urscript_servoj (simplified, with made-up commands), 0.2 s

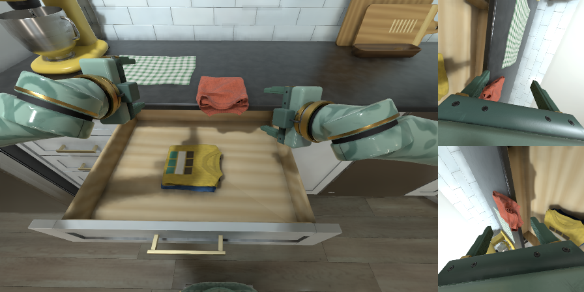R joints 87 53 -74 142 54 -86 15, 519 -120 252, 82 34 -46, -49 0 -87, 80. L joints 91 55 -72 139 59 -107 22, 555 202 299, 93 0 -37, 37 0 93, 88. Torso joints 227. Base. Head 0 50. Camera 191 1 506, 64 0 -77, 0 -100 0
right: servoj([1.5141, 0.9215, -1.2904, 2.4711, 0.9500, -1.5095, 0.2652])
right: rq_move(69)
left: servoj([1.5955, 0.9525, -1.2582, 2.4253, 1.0213, -1.8594, 0.3813])
left: rq_move(51)
set_torso([0.227])
set_base([0.000, 0.000, 0.0000])
set_head([-0.0002, 0.8733])

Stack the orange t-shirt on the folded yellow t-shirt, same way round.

right: servoj([1.4991, 0.8846, -1.2989, 2.4271, 0.9071, -1.4873, 0.2442])
right: rq_move(64)
left: servoj([1.5808, 0.8098, -1.2954, 2.3799, 1.0451, -2.0208, 0.4970])
left: rq_move(44)
set_base([0.000, 0.000, -0.0002])
